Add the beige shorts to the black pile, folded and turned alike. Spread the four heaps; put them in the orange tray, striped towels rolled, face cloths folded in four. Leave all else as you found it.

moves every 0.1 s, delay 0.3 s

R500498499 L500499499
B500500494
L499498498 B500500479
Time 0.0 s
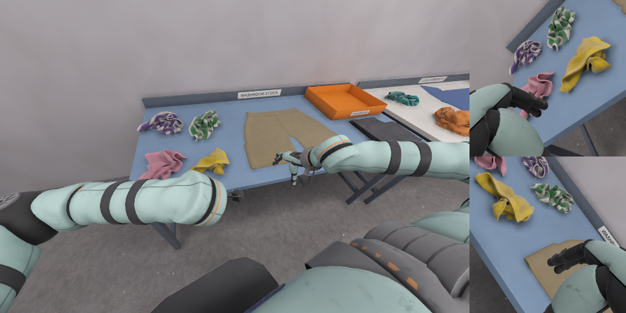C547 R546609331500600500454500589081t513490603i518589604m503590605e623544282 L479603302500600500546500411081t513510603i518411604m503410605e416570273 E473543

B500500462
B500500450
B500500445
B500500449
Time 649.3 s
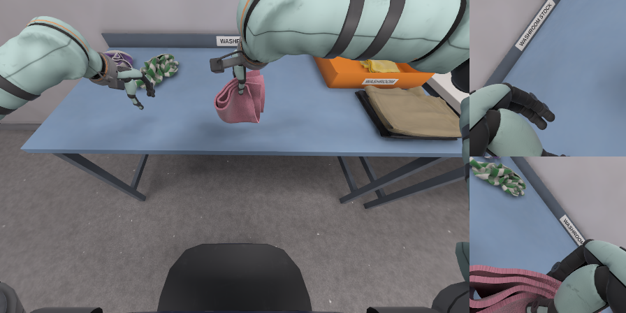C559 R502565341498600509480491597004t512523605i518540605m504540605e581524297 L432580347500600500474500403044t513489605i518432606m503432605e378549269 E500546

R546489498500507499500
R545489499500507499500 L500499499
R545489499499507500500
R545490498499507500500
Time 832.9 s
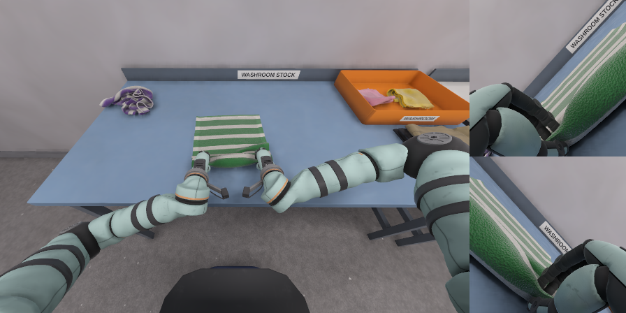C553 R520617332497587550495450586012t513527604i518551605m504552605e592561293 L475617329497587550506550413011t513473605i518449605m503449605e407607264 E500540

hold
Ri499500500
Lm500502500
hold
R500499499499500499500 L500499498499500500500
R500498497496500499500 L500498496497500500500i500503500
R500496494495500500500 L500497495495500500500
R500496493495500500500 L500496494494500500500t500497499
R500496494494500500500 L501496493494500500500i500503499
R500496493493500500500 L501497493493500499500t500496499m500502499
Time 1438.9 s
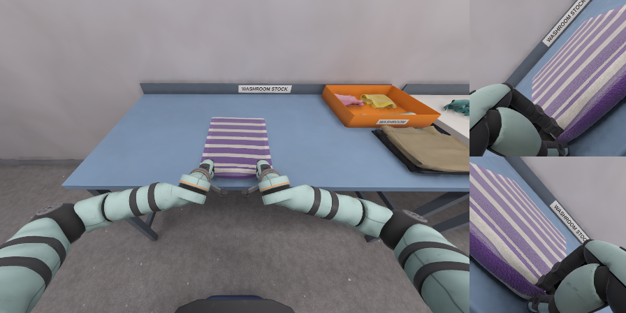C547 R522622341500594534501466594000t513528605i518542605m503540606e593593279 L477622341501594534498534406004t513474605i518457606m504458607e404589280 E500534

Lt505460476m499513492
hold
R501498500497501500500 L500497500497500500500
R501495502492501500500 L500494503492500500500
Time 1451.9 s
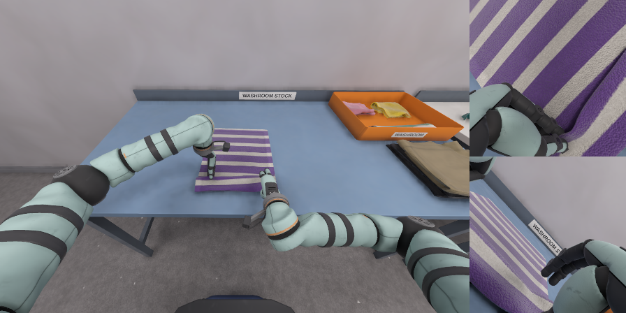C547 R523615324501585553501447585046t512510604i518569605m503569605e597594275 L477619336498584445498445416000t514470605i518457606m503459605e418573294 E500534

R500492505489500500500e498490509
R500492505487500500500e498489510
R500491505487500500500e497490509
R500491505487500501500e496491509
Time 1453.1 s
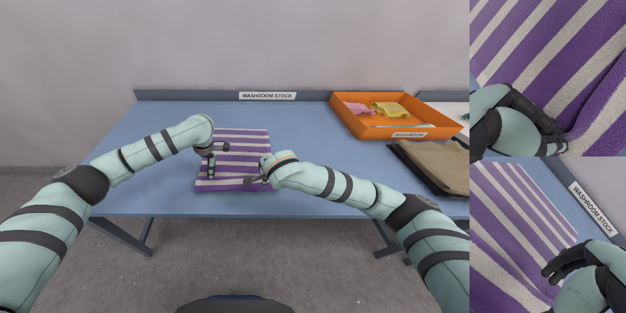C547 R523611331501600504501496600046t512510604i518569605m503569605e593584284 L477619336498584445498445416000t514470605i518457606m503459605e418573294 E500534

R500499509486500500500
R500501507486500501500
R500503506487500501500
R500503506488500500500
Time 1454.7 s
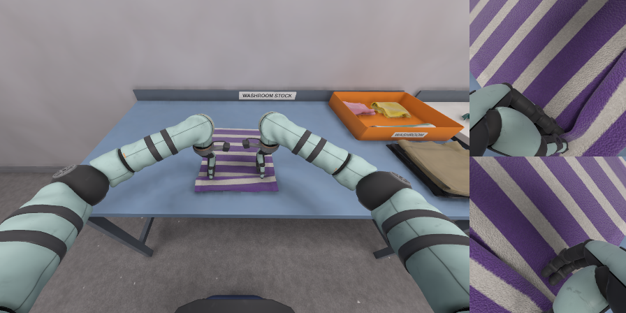C547 R523618339499585447501553585046t512510604i518569605m503569605e580577293 L477618336498584445498445416000t514470605i518457606m503459605e418573294 E500534

R500499497502500500500t500504500i500495500m500495500
R500500498502500500500t500504500i500495500m500495500
R500500498502500500500t500504500i500495500m500495500
Rt500504500i500495500m500495500
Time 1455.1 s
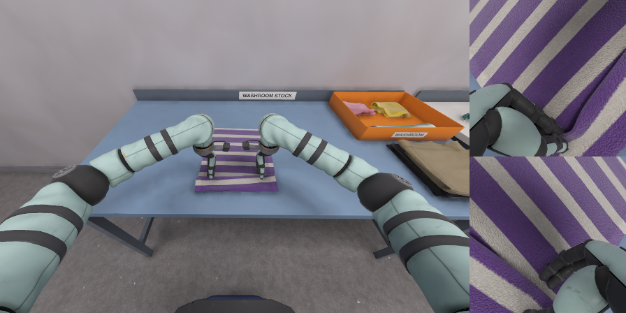C547 R523619338499586449502551586034t513516604i518562605m504562605e580577293 L477619336499584445498445416000t514470605i518457606m503459605e418573294 E500534

R500500498502500500500t500504500i500495500m500495500
R500500497t500504500i500495500m500495500
R500500497502500500500t500504500i500495500m500495500
Rt500504500i500495500m500495500
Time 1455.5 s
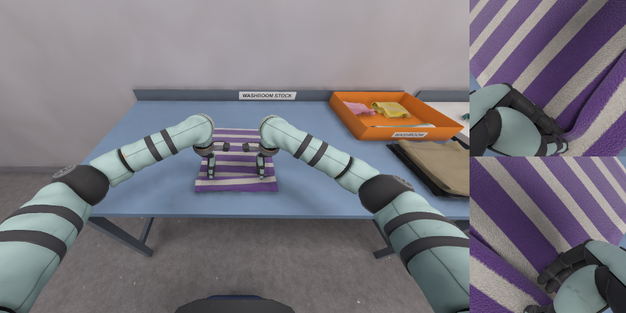C547 R523619338499587451502549587024t513520604i518556605m504556605e581578292 L477619336499584445498445416000t514470605i518457606m503459605e418573294 E500534

R500499498502500500500t500504500i500495500m500495500
R500500498t500505500i500495500m500495500
R500500498501500500500t500505500i500495500m500494500
R500500497502500500500t500505500i500495500m500494500
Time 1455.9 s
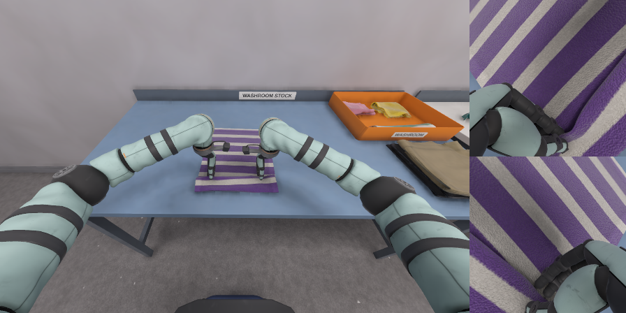C547 R523620338499589454502546589014t513524605i518551605m504550606e582579292 L477619336498584445498445416000t514470605i518457606m503459605e418573294 E500534

Rt500505500i500494500m500494500
Rt500505500i500494499m500494499
Rt500505500i500494499m500494500
Rt500505500
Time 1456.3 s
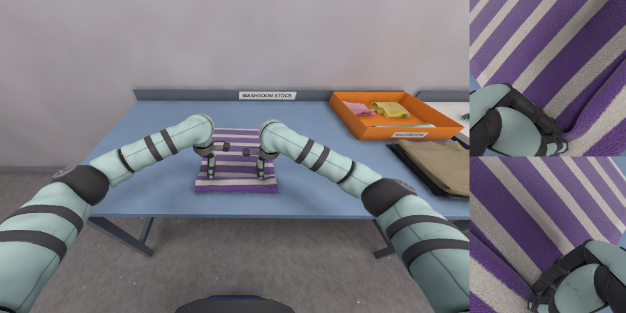C547 R523621337499590456502544590003t513529605i518545606m504544606e583580291 L477619336499584445498445416000t514470605i518457606m503459605e418573294 E500534

Rt500506500i500497499m500498500
R500498499t500507499
Rt500508499
Rt502518493i498489495m501494497
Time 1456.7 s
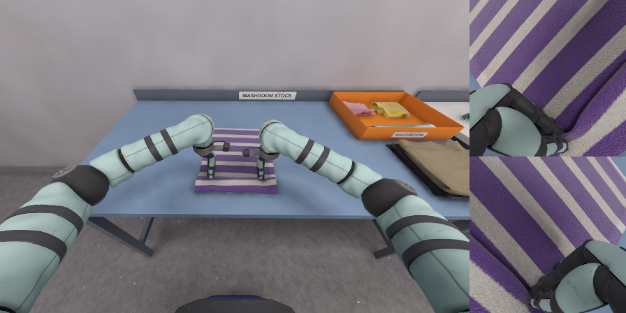C547 R523621337499590456502544590000t513532605i518540605m503539606e583580291 L477619336498584445498445416000t514470605i518457606m503459605e418573294 E500534

Rt504531483i496480489m501489493
Rt507542474i495473483m501486490
hold
R500498498t507538476i496476484m501487491 L500498496
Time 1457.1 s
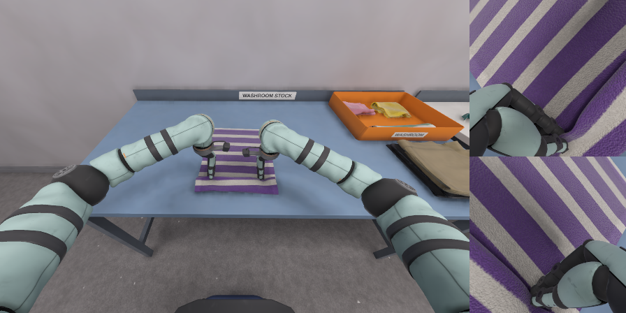C547 R523621337499590456502544590000t512535605i518540605m504538606e583580291 L477619336498584445498445416000t514470605i518457606m503459605e418573294 E500534

R500498497 L500499494
R500499496t507536476 L499499494
L499498494
R500498497 L500499494
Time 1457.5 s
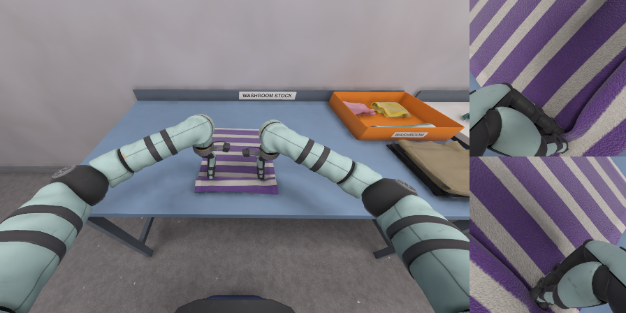C547 R523621337499590456502544590000t511540604i518537604m504538605e583580291 L477619335498584445498445416000t514470605i518457606m503459605e418573294 E500534

R500498496 L500499494
L500499493
R500498497 L500499493
R500498496 L499499494
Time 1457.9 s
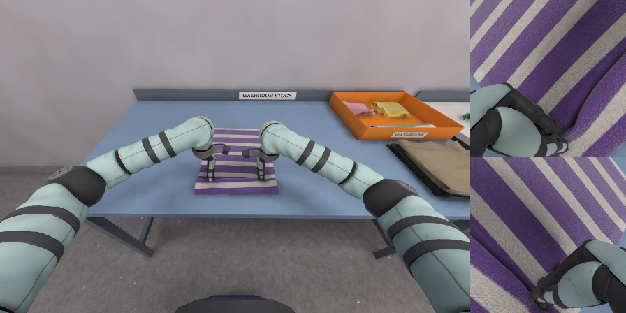C547 R523621336499590456502544590000t511540604i518537604m503538605e584580291 L477619333499584445498445416000t514470605i518457606m503459605e416573293 E500534

L499498494
R500499497e497504499 L500498494
R500498496 L500499494
hold
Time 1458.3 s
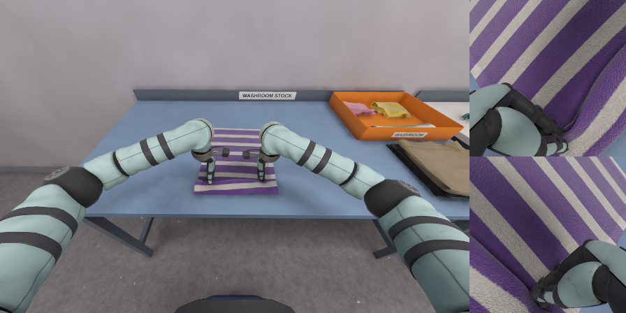C547 R523621335499590456502544590000t511540604i518537604m503538605e585580290 L477619330499584445498445416000t514470605i518457606m503459605e415573293 E500534

hold
hold
hold
hold
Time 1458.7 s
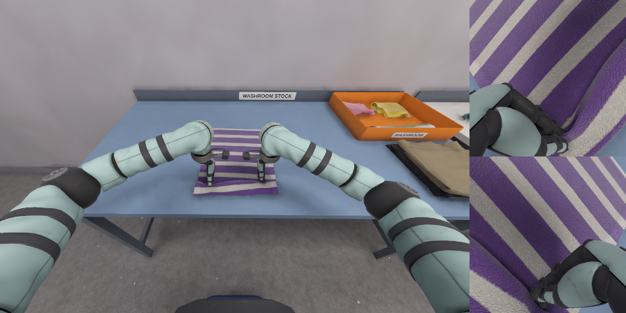C547 R523621334499590456502544590000t511540604i518537604m503538605e585581290 L477619329499584445498445416000t514470605i518457606m503459605e414573293 E500534

hold
L501499500
hold
R500499499
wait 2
R500496501502500500500
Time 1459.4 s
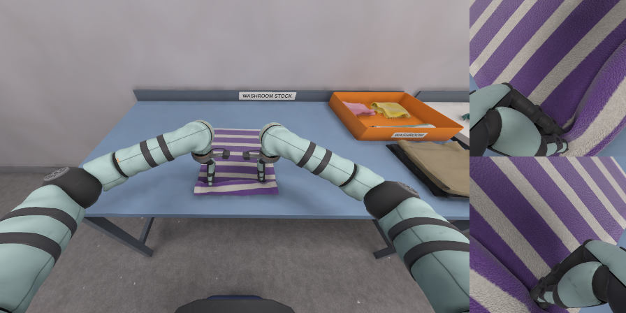C547 R523621334499590456502544590000t511540604i518537604m503538605e585581290 L477619329498584445498445416000t514470605i518457606m503459605e414573293 E500534

R500494503504500500500
R500493504504500500500
R500492504505500500500
R500489501509500499500
R500487498512500499500
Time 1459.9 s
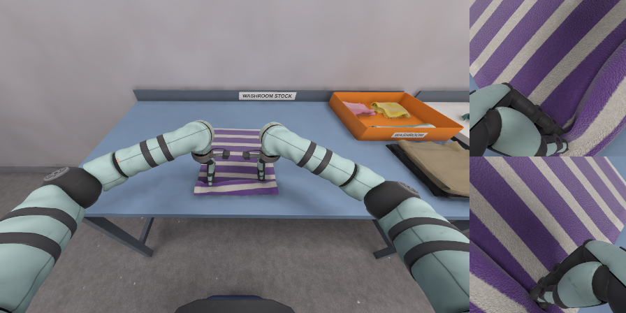C547 R523620335499591459502541591000t511540604i518537604m503538605e585581290 L477619329499584445498445416000t514470605i518457606m503459605e414573293 E500534

R500486497513500500500 L500498499
R500487497513500500500t502497501i500505502m500504501
R500492497t501497501i501505502
R500496499502500500500t501497500
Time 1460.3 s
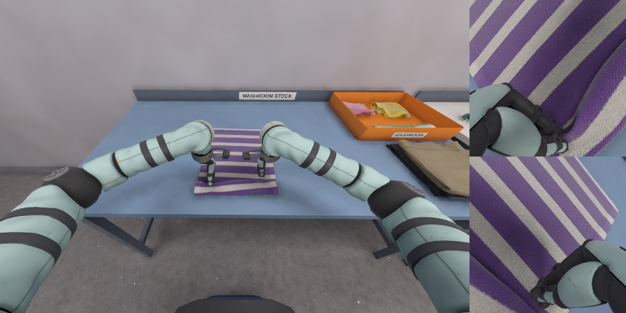C547 R523616337500596471502529596000t511540604i518537604m503538605e587580289 L477619329499584445498445416000t514470605i518457606m503459605e414573293 E500534

Rt500498499i501501500m499502500
hold
Rt500499500i500507502m500507500
Ri499510502m501511500
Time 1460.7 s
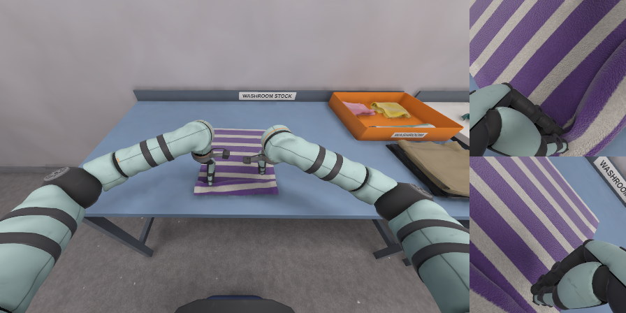C547 R523613337500598482502518598000t511538605i519542606m503541606e589580288 L477619329498584445498445416000t514470605i518457606m503459605e414573293 E500534

Rm501510500
Rt501501500i499510502m501516503
Rt502501500i500509501m500518503
Ri500509501m500518502
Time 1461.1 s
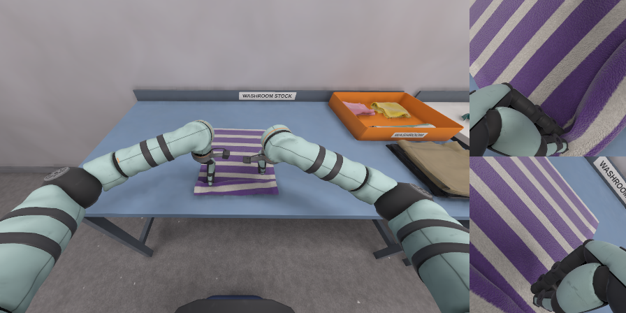C547 R523613337499598483502517598000t511536604i519543606m503545606e589580288 L477619329498584445498445416000t514470605i518457606m503459605e414573293 E500534

Ri500509500m500517500
Ri500509501m500516499
Ri501509501m500516498
Ri501509500m500514497
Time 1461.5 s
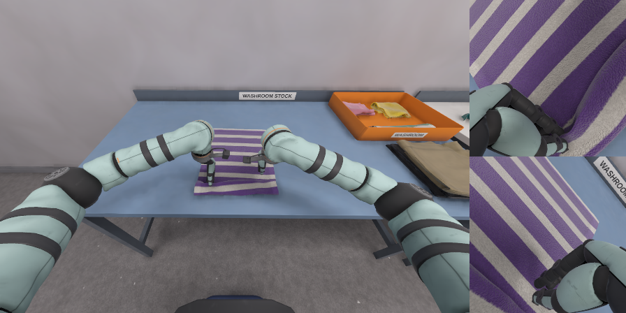C547 R523613337499598482502518598010t512537604i518553608m503566608e589580288 L477619329498584445498445416000t514470605i518457606m503459605e414573293 E500534

Ri501507500
hold
Ri500506500
R500499498t500495501i500499499m500490502
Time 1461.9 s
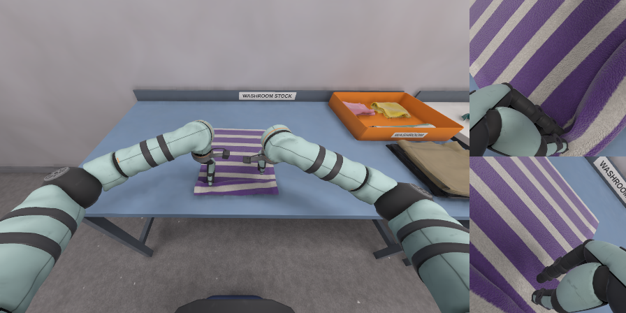C547 R523613337499598482502518598024t513537604i518561609m503585607e589580288 L477619329498584445498445416000t514470605i518457606m503459605e414573293 E500534

R500497496504500500500t500480500i499498497m500472500
R500495493509500500500t500475500i499502497m500479500
R500494491511500500500t500477499i500507497m500490498
R500494491511500499500m500501499
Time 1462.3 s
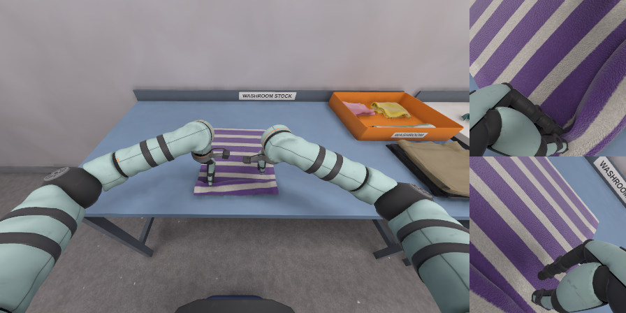C547 R523613337499598482502518598028t513537604i518565609m503588606e589580288 L477619329498584445498445416000t514470605i518457606m503459605e414573293 E500534

R500494492511500499500t500493500
R499494492511500500500i500502500
R499496490512500500500
R500498487514500499500
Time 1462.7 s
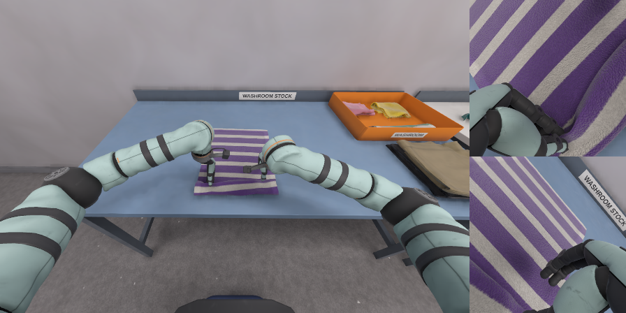C547 R523611334500600498502502600044t513512604i518568605m503569605e592582286 L477619329499584445498445416000t514470605i518457606m503459605e414573293 E500534

R500499486515500499500 L500498499501500500500
R499500486515500500500
R499501486513500500500
R500502487512500500500
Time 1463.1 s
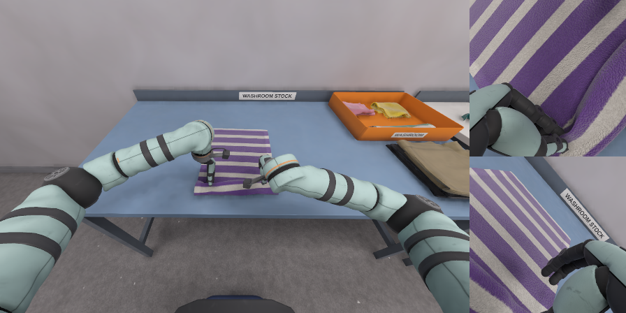C547 R523610331500599514502486599048t513509605i518570605m503569605e594585283 L477619329499584445498445416000t514470605i518457606m503459605e414573293 E500534

R500503488511500500500
R499503489511500499500
R499504491509500499500
R499506494506500500500
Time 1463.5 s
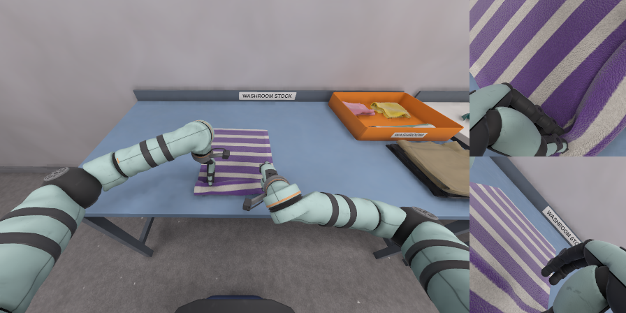C547 R523611326500593537502463593048t513509605i518570605m503569605e596591278 L477619330499584446498446416000t514470605i518457606m503459605e414573293 E500534

R500507496505500500500
R500506497504500500500
R500504497
R500501498501500500500
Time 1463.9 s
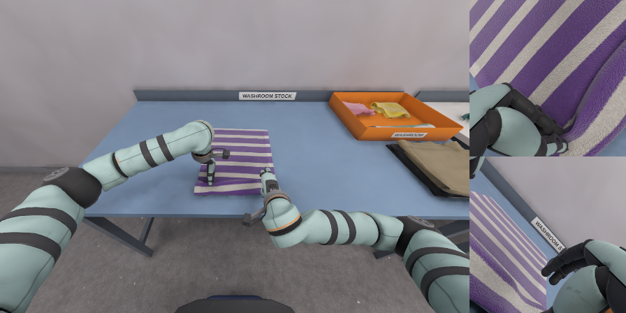C547 R523613323501587549502451587048t513509605i518570605m503569605e596595275 L477619330499584446498446416000t514470605i518457606m503459605e414573293 E500534

hold
hold
R500502500
R500505500
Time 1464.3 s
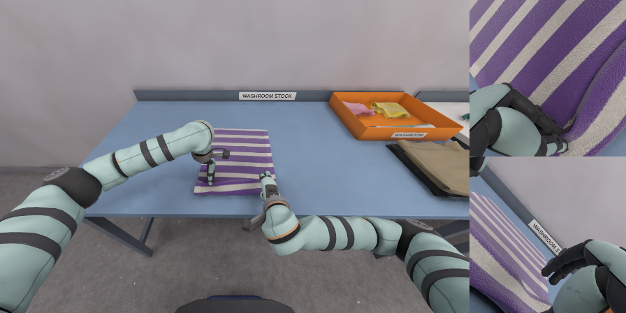C547 R523615322501585553502447585048t513509605i518570605m503569605e597596274 L477619330498584446498446416000t514470605i518457606m503459605e414573293 E500534

R500507500
R500506500e500497503
R500503500
hold
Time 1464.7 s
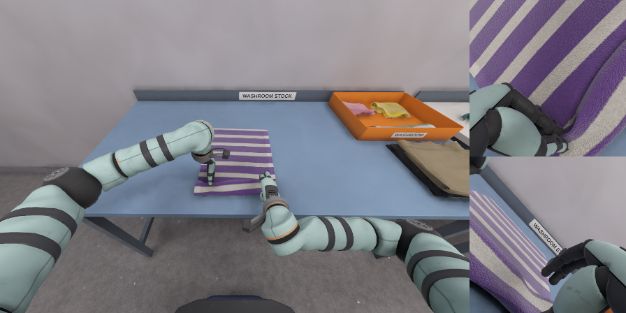C547 R523617322501585553502447585048t513509605i518570605m503569605e597596274 L477619330498584446498446416000t514470605i518457606m503459605e414573293 E500534

hold
R499499500t500503500i500497500m500497500
Rt500509500i500492500m500492500
R500500500t500512500i500488500m500488500
R500500501t500512500i500488500m500488500
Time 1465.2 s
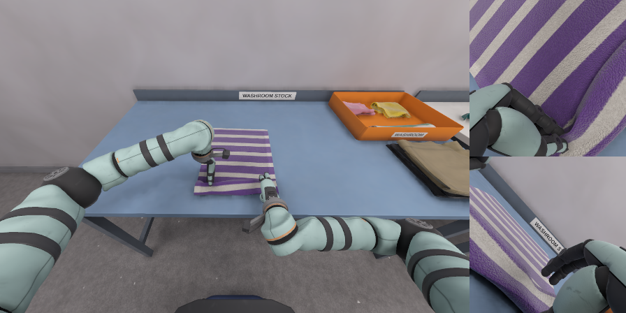C547 R523619323501585553502447585048t513509605i518570605m503569605e597595274 L477619329498584446498446416000t514470605i518457606m503459605e414573293 E500534

Rt500511500i500489500m500489500
R500499500t500504499i500497499m500498499
R500500500t501517495i499489497m500494498
R500500501t500502500i500498500m500498500
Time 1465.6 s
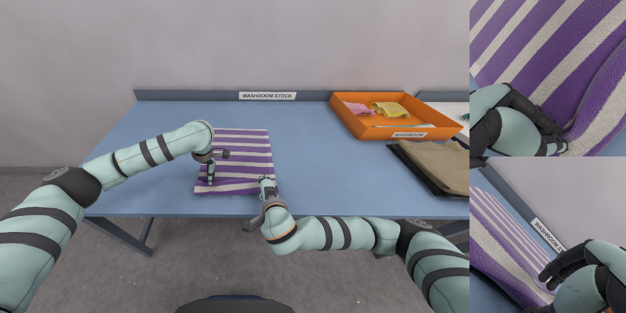C547 R523619323501585553502447585027t513519605i518559605m503559605e597595274 L477619329498584446498446416000t514470605i518457606m503459605e414573293 E500534

R500500501t500508498i500494499m500496500
R500500500t502516493i500488496m500493498
R500500500t503525488i499482493m500490496
Rt502517492i499488495m500493497
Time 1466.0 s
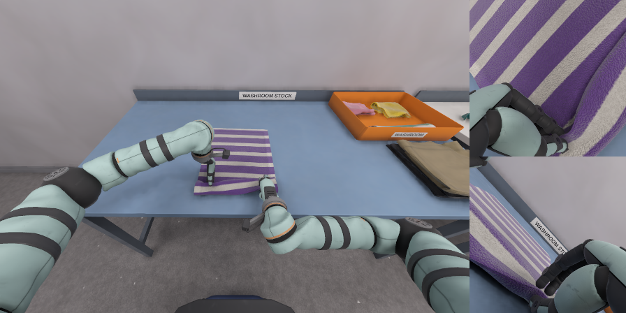C547 R523620324501585553502447585007t513531603i517550604m503552604e597595275 L477619329498584446498446416000t514470605i518457606m503459605e414573293 E500534

R500500500t501512496i499491497m500496499
Rt500507498i499494498m501498500
R500499500t500504499i499495499m501499500
Rt500502499i499496499
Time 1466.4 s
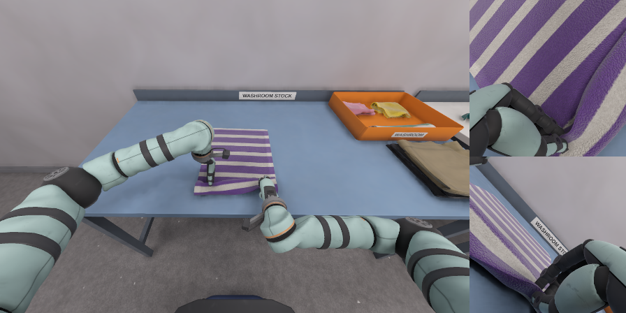C547 R523620324501585553502447585002t514534602i518548604m503547603e597595275 L477619329498584446498446416000t514470605i518457606m503459605e414573293 E500534

Rt500501500i500497499m500499500
Rt500501500i500498499
Rt500500501i500499500m500500501
hold
Rt500499500
hold
Lt504460476i496528483
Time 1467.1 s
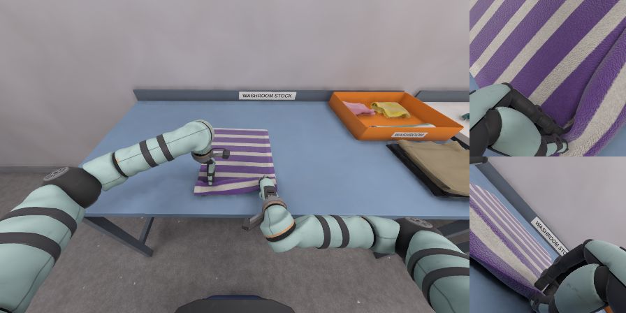C547 R523621325501585553502447585005t513531604i517548605m504548605e597595275 L477619329498584446498446416000t514470605i518457606m503459605e414573293 E500534

L499498500502500500500t502472486i498517491m501503496
Rt500501500 L499497501504500500500t499499498i500493500m500487500
L500497500505500499500t499519500i500477500m500477501
L500497500507500499500t498523499i500476499m500474500
L500496500509500500500t499523500i500477499m500480500
L500494500510500500500t499511499i500490499m500490499
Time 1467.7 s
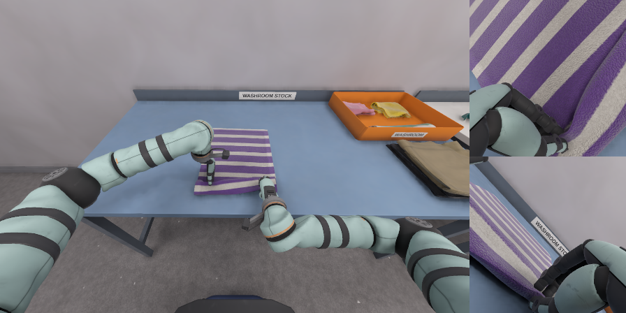C547 R523621325501585553502447585006t513529604i517548605m504548605e597595275 L477619330498586448498448414001t514469605i518455606m504455605e414573293 E500534

L500493499512500500500t500503500m500497500
L500493498513500500500
L500492497514500499500i500501500m500501500
L500491496515500499500
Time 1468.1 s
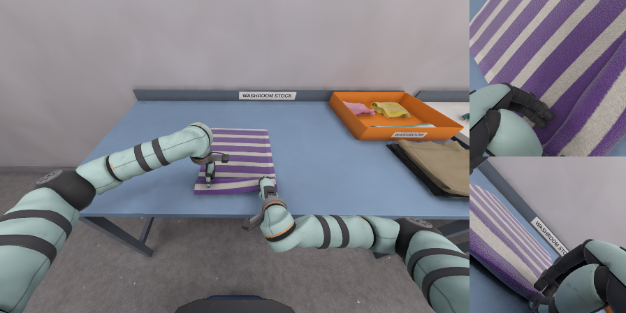C547 R523621325501585553502447585006t513530604i517548605m504548605e597595275 L477618331499592460498460409048t513491604i518430605m504430605e411574291 E500534

L500491495513500500500
L500492494511500500500
L500493494510500500500
L500493493510500500500
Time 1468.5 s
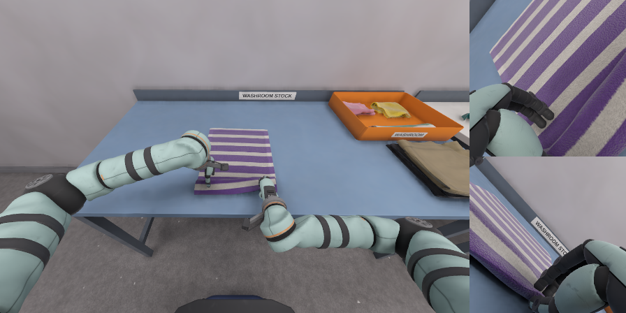C547 R523621325501585553502447585006t513530604i517548605m504548605e597595275 L477615331500598481498481402048t513491604i518430605m504430605e407575289 E500534

L500494491512500500500e496509494
L499495490514500500500
L499495489514500499500
L500495490514500500500
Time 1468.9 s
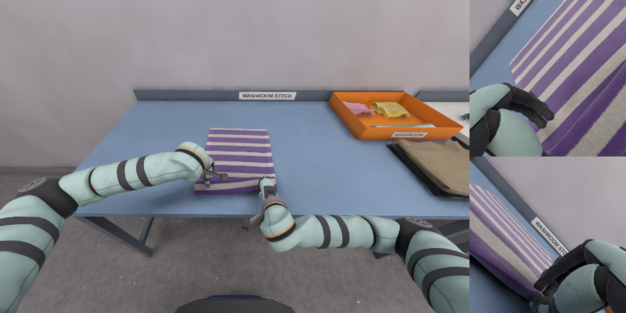C547 R523621325501585553502447585006t513530604i517548605m504548605e597595275 L477612329500600497498497400048t513491604i518431605m504431605e404575287 E500534

L501498492514500500500
L500501494514500500500
L500503496514500500500
L500504496514500500500
